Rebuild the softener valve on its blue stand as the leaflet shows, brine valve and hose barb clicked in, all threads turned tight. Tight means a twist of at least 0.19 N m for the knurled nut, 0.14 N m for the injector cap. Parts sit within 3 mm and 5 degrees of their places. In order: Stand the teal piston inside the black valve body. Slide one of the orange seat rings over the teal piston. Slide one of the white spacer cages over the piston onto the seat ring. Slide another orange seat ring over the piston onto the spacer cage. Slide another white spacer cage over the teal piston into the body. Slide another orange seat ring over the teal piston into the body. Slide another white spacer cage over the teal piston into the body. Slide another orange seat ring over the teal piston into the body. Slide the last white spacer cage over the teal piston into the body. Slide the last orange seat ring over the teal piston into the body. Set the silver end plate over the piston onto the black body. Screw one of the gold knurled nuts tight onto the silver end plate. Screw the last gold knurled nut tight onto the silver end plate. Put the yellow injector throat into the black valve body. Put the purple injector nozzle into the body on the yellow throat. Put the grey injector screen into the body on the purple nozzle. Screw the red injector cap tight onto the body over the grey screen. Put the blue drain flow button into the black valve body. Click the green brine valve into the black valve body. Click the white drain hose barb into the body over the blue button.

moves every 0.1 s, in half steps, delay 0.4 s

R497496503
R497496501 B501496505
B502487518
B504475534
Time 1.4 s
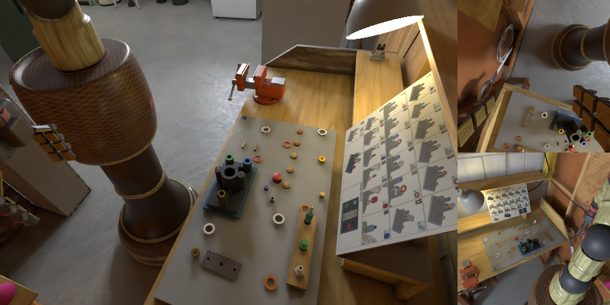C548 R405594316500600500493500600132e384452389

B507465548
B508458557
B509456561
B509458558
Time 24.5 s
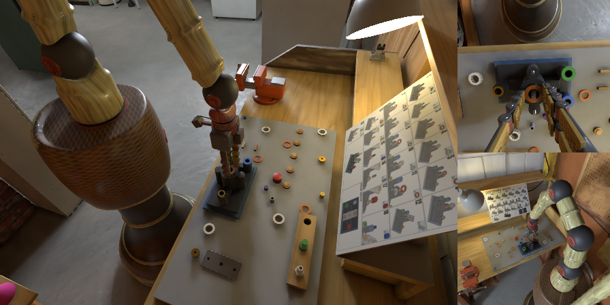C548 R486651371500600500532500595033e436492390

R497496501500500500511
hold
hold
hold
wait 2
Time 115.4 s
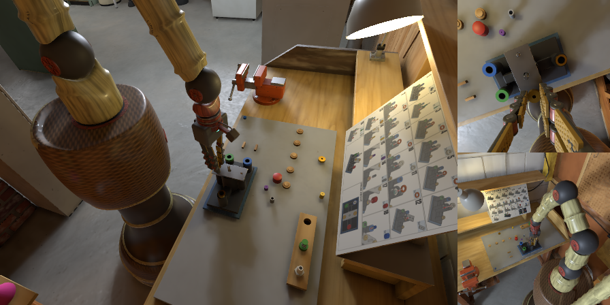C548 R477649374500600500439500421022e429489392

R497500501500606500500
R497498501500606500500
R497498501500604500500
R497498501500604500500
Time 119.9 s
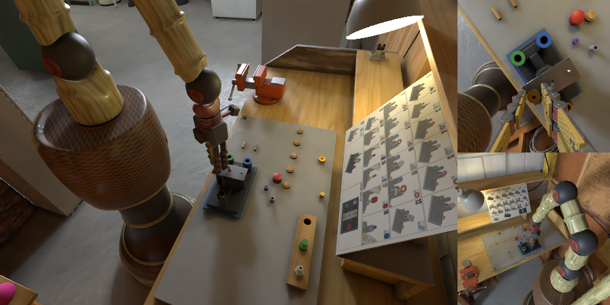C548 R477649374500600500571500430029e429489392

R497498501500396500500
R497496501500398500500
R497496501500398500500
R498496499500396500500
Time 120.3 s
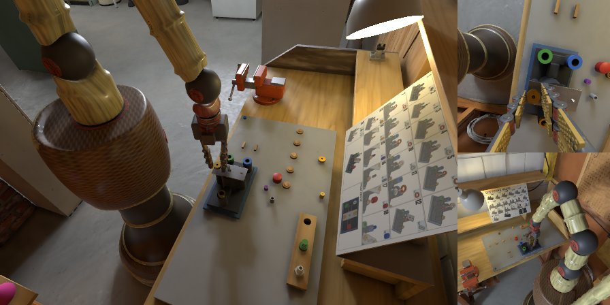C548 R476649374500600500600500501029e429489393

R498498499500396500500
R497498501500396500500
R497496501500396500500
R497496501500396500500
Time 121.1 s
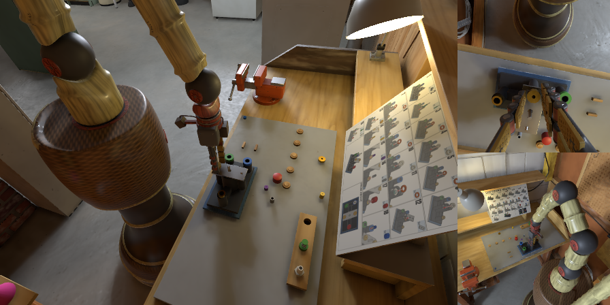C548 R476649374500600500499500600029e429489392

R497498501500396500500
R497496501500396500500
R497496501500396500500
R497496501501396498500
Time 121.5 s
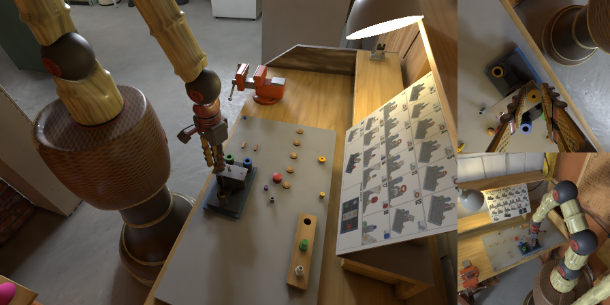C548 R477649374500600500429500571029e429489392

R499498502501396498500
R497498501500398500500
R497496501500398500500
R497496501500404500500
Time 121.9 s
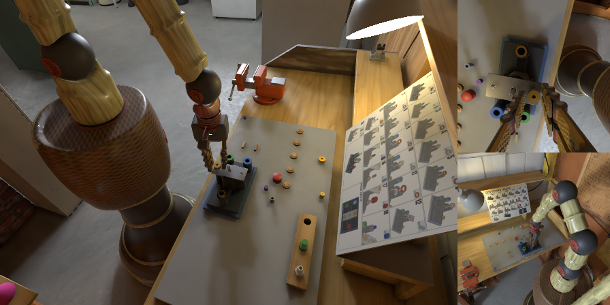C548 R476649374500600500400500509029e429489392

R497496501500440500500
R497498501500478500500
hold
hold
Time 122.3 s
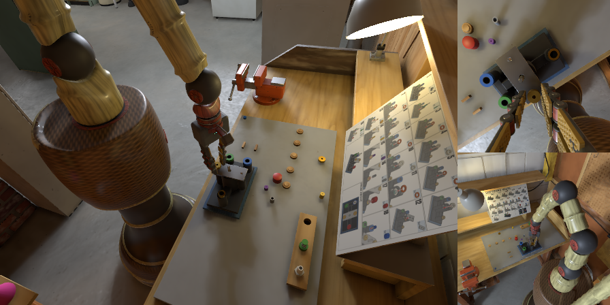C548 R477649374500600500429500430029e429489392

R497496501501502498484
R497496501501504498500
R497496501500510500500
R497496501498518499500
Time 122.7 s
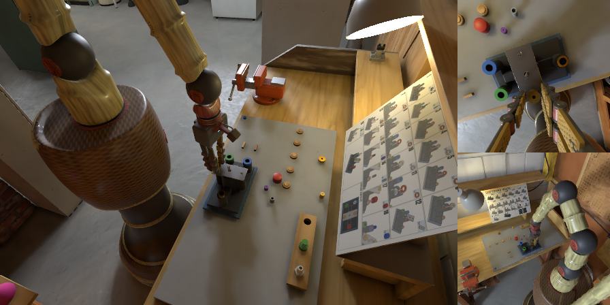C548 R477650374500600500443500418029e429489392

R497496501498536499500
R497498501500558500500
R498498499500580500500
R498496499500596500500
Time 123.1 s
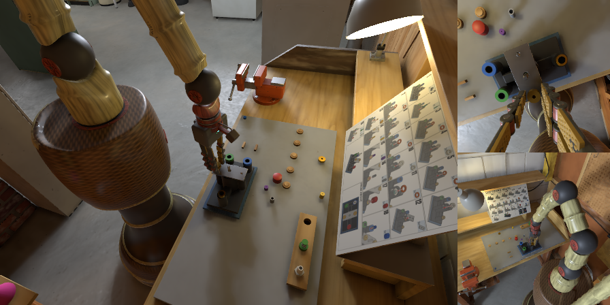C548 R476649374500600500440500420029e429489392

R498496499500602500500
R497496501500604500500
R497496501500604500500
R497496501500604500500
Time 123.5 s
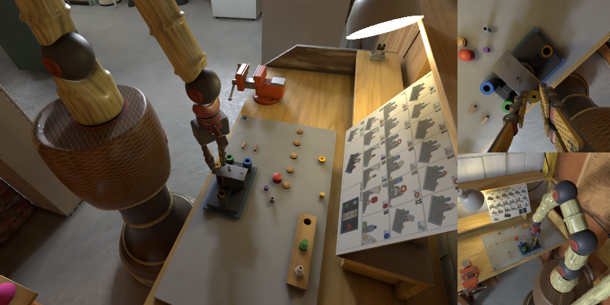C548 R477649374500600500408500460022e429489392

R497496501500604500500
R497496501500604500500
R497496501500604500500
R497496501500604500500
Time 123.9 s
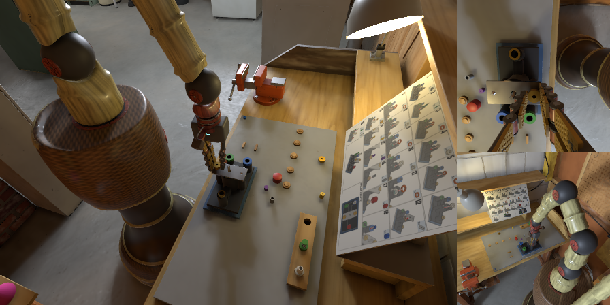C548 R477649374500600500404500527022e429489392

R497496501500604500500
R497496501500604500500
R497496501500604500500
R497496503500604500500
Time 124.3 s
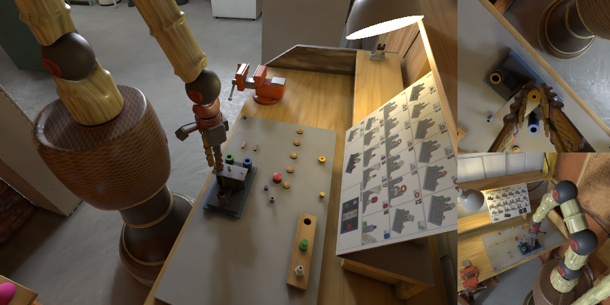C548 R477650374500600500451500587021e429489392

R497496503500604500500
R499496502500604500500
R499496502500604500500
R499496502500602500500
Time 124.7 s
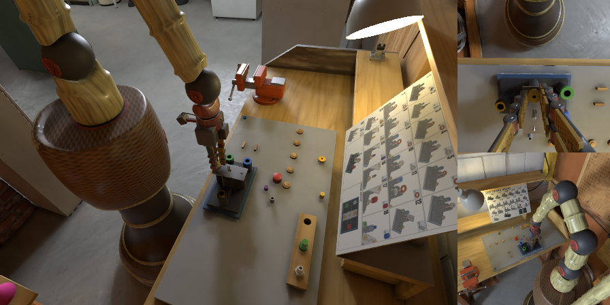C548 R476650374500600500527500596021e429489392

R499496502500602500500
R499496502500604500500
R499496502500604500500
R499496502500604500500
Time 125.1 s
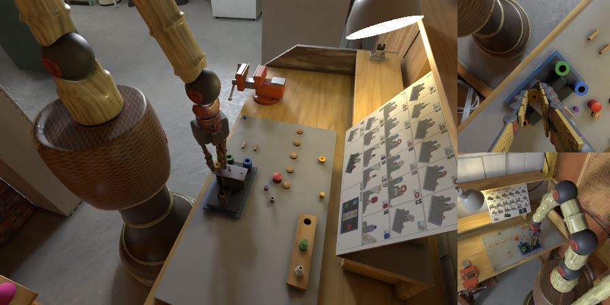C548 R476650374500600500587500549021e429489392

R499496502500604500500
R499496502500604500500
R500496500500604500500
R500496500500604500500
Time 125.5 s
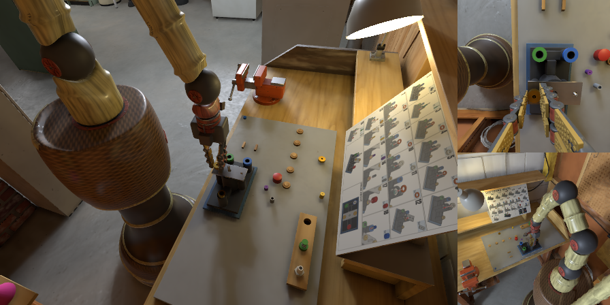C548 R476650374500600500593500464021e429489392

R500496500500604500500
R500496500500596500500
R500496500500560500500
R500496500500522500500
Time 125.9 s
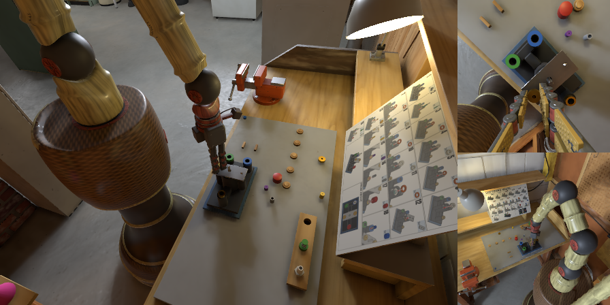C548 R476650374500600500549500413021e429489392

hold
hold
R498496499500498500510
R498496499500496500507
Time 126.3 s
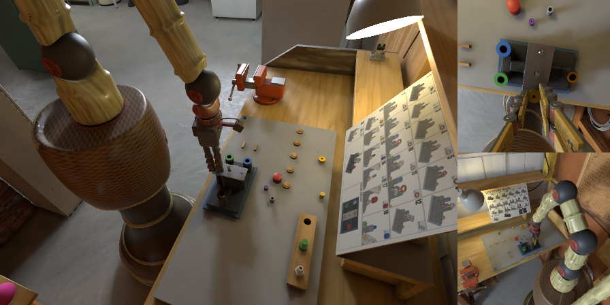C548 R476650374500600500485500401021e430489392

R498496499500490500500
R498496499498480499500
R498496499498460499500
R497498503500440500500
R497498503500420500500
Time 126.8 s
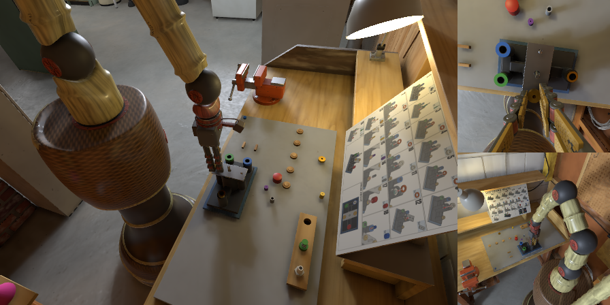C548 R476650374500600500486500401022e430489392

R497496501500404500500
R497496501500398500500
R497496501500396500500
R497498501500396500500
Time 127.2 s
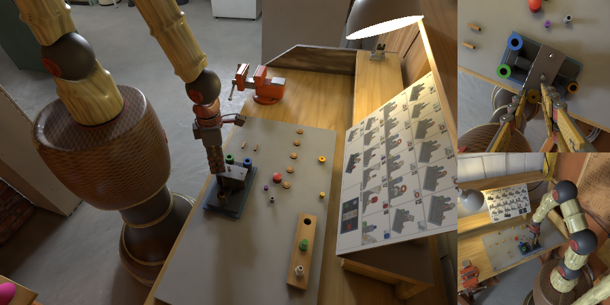C548 R477650374500600500521500402029e430489392

R497498501500396500500
R497498501500396500500
R497496501500396500500
R497496501500398500500
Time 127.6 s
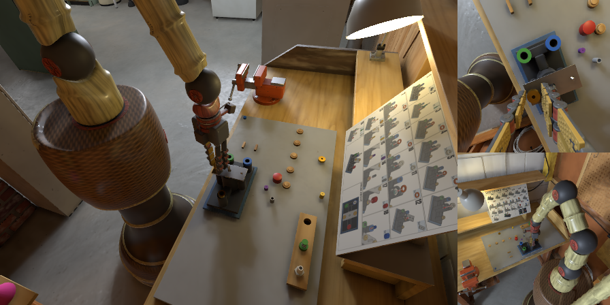C548 R477650374500600500583500445029e429489392

R496496500500398500500
R496498500500396500500
R497498501500396500500
R497496501500396500500
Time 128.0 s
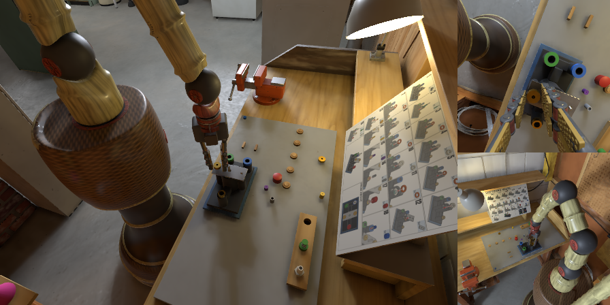C548 R477650374500600500599500511029e430489392

R498496499500396500500
R498496499500396500500
R499498502500396500500
R499498502500396500500
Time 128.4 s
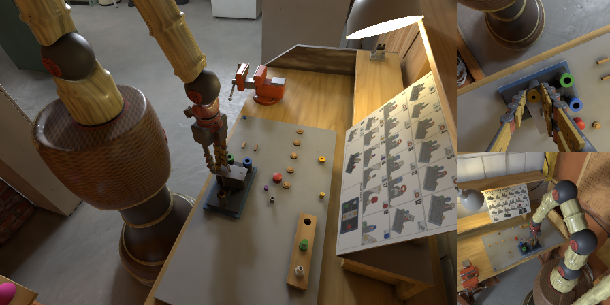C548 R476650374500600500555500583029e430489392

R497496501500396500500
R497496501500396500500
R497496501498396499500
R497498501498396499500
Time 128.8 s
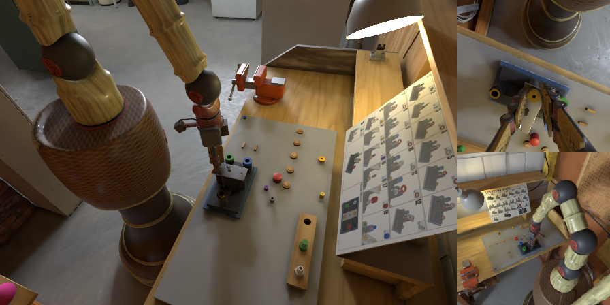C548 R477650374500600500480500598029e430489392

R497498501500396500500
R497496501500396500500
R497496501500396500500
R497496501500396500500
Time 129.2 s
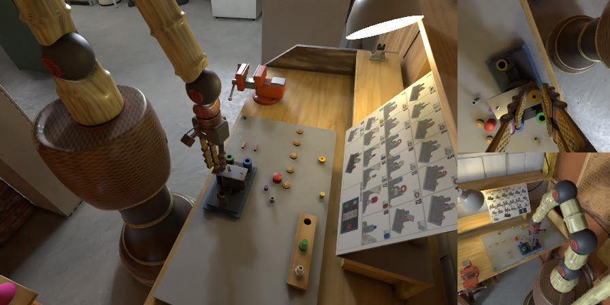C548 R477650374500600500416500555029e430489392

R497498501500396500500
R497498501500398500500
R497496501500404500500
R499496502501440498500
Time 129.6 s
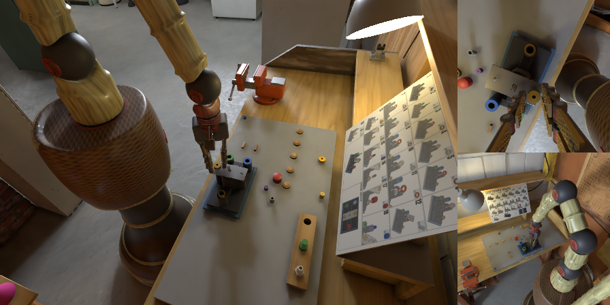C548 R477650374500600500401500489029e430489392

R499496502501478498500
hold
hold
R497498501500502500484
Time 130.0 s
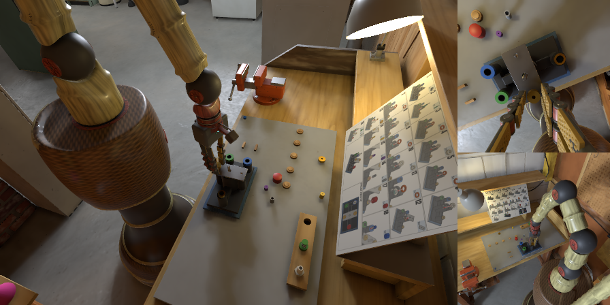C548 R477650374500600500440500420029e430489392

R497498501500504500500
R497496501500510500500
R497496501500518500500
R497496501500538500500
R497498501500558500500
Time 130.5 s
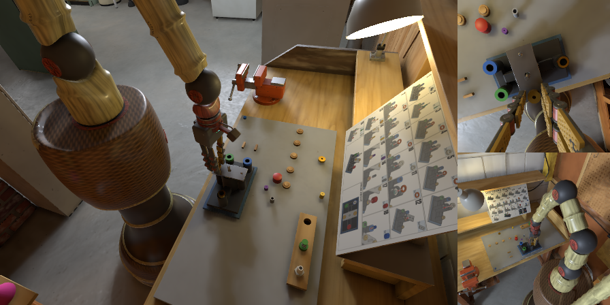C548 R477650374500600500443500418029e430489392

R497496501500580500500
R498496499500596500500
R498496499500602500500
R497496501500604500500
